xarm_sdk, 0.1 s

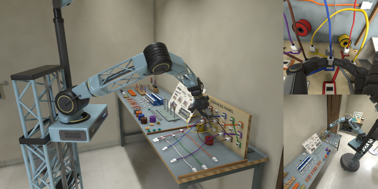R 827 376 132, 36 21 -91, -44 90 4, 11, tips 0 -19 157, 30 126 156, 0 16 160, -30 126 156. Base. Camera 555 -997 719, -12 95 -29, 99 11 -4
arm.set_servo_cartesian([827.1, 376.1, 132.2, 177.8, 24.7, -154.7])
arm.set_gripper_position(63)
arm.move_thumb(0.0, -18.9, 156.5)
arm.move_index(30.3, 126.2, 155.5)
arm.move_middle(0.0, 15.6, 160.0)
arm.move_ring(-30.3, 126.0, 155.8)
base.move(0.0, 0.0, 0.0)

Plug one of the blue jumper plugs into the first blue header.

arm.set_servo_cartesian([831.6, 377.2, 129.9, 177.7, 24.7, -154.8])
arm.set_gripper_position(0)
arm.move_thumb(0.0, -8.6, 151.3)
arm.move_index(30.3, 126.7, 155.6)
arm.move_middle(0.0, -3.3, 148.9)
arm.move_ring(-30.3, 126.3, 155.7)
base.move(0.2, 0.0, 0.0)
